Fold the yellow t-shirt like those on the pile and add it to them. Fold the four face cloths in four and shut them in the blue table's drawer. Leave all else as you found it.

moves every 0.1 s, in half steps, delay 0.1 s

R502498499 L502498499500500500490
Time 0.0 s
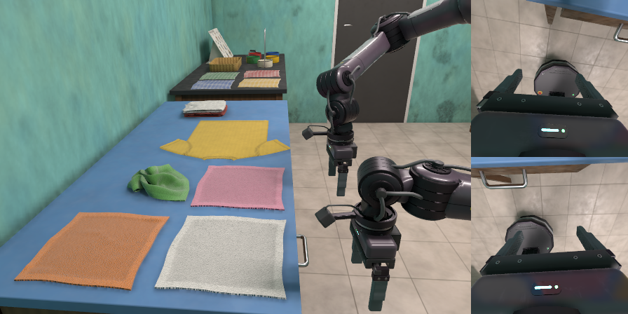C524 R567621471500600500505500600110e614525521 L557624378500600500505500600110e643574348

L505492487500500504500
L510482464501500511476
L516472446502500514500
L520464435501500517478
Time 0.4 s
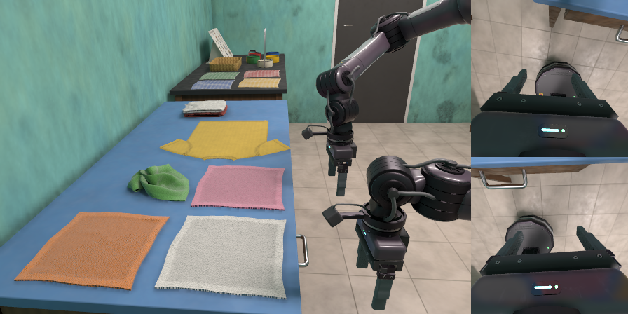C524 R567621471500600500505500600110e614525521 L559620372494600501505500600086e649573346

L522460430501500520500
L522458425500500522483
L522458425501500521500
L519460429501500521500
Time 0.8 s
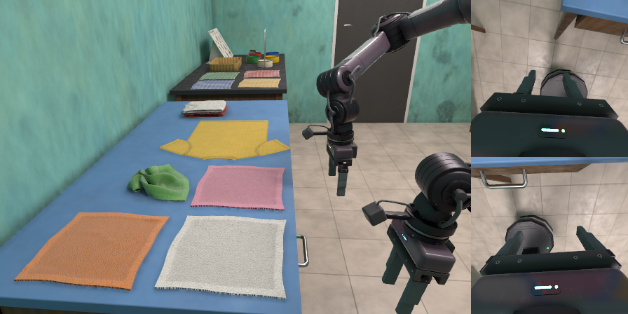C524 R567621471500600500505500600110e614525521 L563611356478597502505500600055e665571346

L515472448501500515500
L508488476499500507500
Le500500487
hold
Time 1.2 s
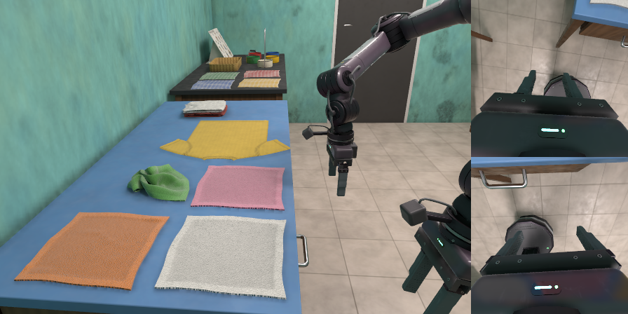C524 R567621471500600500505500600110e614525521 L565607349471596502505500600055e671569351

L502498495500500500490e495502489
L508488479501500506500e505498520
L512478465501500511500e516490552
L511484472
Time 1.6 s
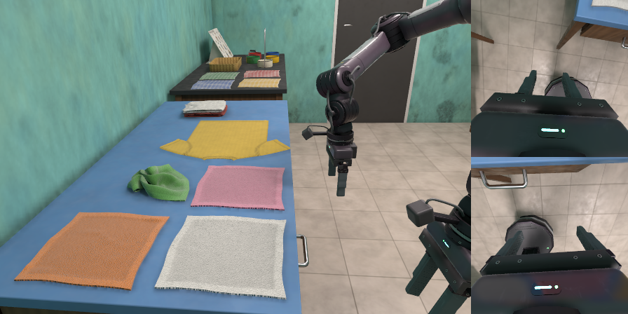C524 R567621471500600500505500600110e614525521 L566605345467594502505500600045e673568356

L504494489499500503500
hold
hold
hold
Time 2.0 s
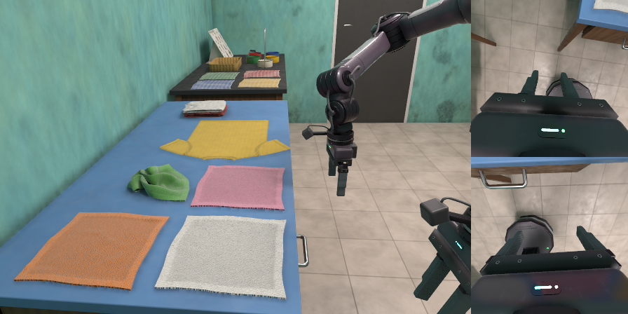C524 R567621471500600500505500600110e614525521 L566604344466594502505500600045e673567358

L504500498
hold
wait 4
L504498498
hold
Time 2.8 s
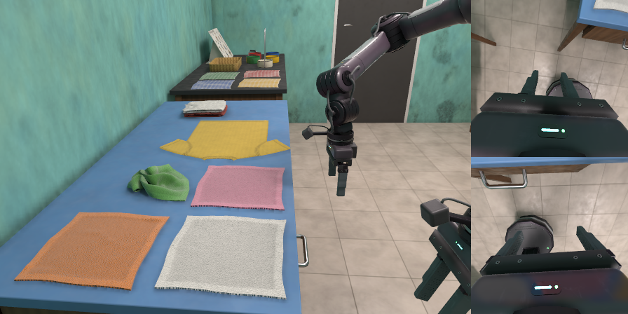C524 R567621471500600500505500600110e614525521 L567604344466594502505500600045e673567358

hold
hold
R500498496 L501500497
R501500488499498503500
R500502476495494504500
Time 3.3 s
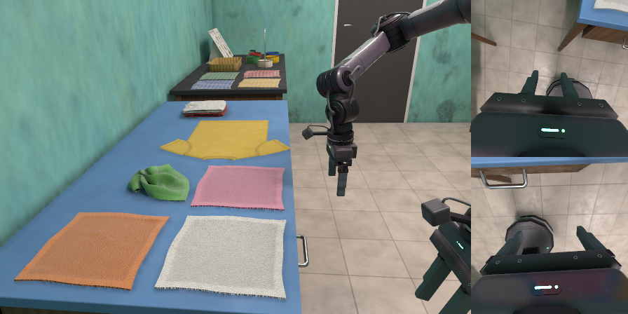C524 R567621471500600500505500600110e614525521 L567604343466594502505500600045e673567358

R498504459494488505500e501520493
R495502443491484509500e503530488
R494502427488482512500e505532487
R493500417486480518500e508536485
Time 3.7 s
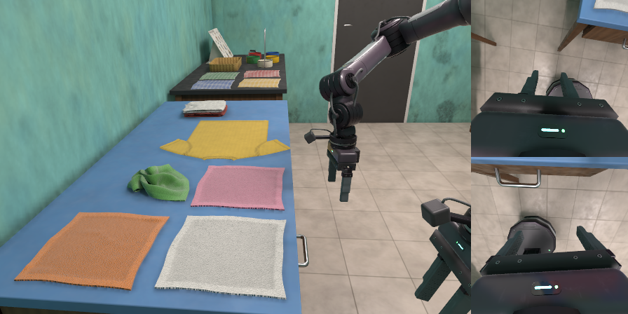C524 R566622461495600494495506600110e614530519 L567604343466594502505500600045e673567358

R495496407484478519500e514544482
R495488401484480521500e519548480
R493482397483482524500e525552477
R494474399481484525500e533556476
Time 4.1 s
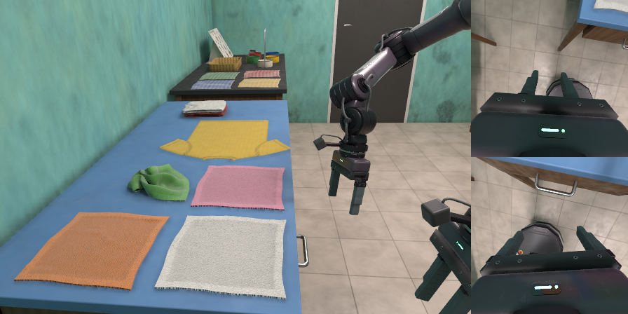C524 R564621440482596480478516596110e618541514 L567604343466594502505500600045e673567358

R493466406482488527500e541556474
R490460418486494527500e548556470
R488456437488498526500e555554467
R486456458491504522500e562552468
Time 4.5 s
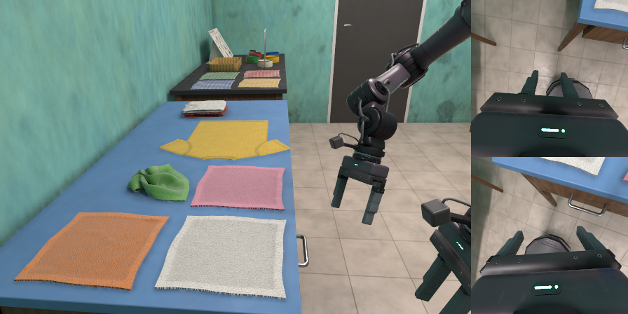C524 R562613420467588467467522592110e629553508 L567604343466594502505500600045e673567358

R486458480494510520500e569546467
R487464502499514516500e573540467
R492472524503518512500e575534466
R497480541506520508500e578528467
